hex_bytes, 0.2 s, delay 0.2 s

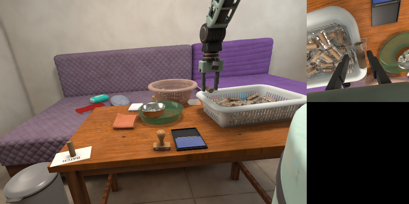R 230 204 673, 0 100 0, -100 0 -8, 43. Camera 359, -3 33 94, 100 8 0

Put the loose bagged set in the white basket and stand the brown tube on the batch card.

8037B67FD8018007DC964
